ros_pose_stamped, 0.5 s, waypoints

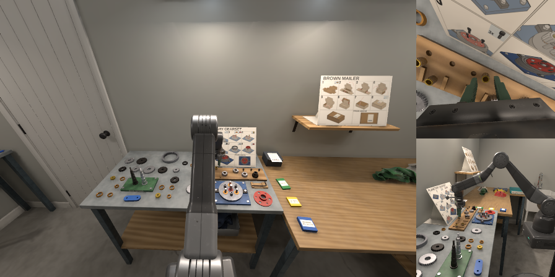R 691 -137 904, 0 0 -100, 42 -91 0, 35. Base. Camera -77 -9 1553, 87 -8 -49, -9 -100 0
pose: {position: {x: 0.6912, y: -0.1373, z: 0.9036}, orientation: {x: -0.976, y: -0.216, z: 0.000, w: 0.001}}
gripper: {position: 0.0354}
base: {forward: 0.0000, left: 0.0000, turn_left: 0.000}

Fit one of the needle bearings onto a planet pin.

pose: {position: {x: 0.6903, y: -0.1377, z: 0.8886}, orientation: {x: -0.975, y: -0.221, z: -0.001, w: 0.000}}
base: {forward: 0.0001, left: 0.0002, turn_left: 0.000}
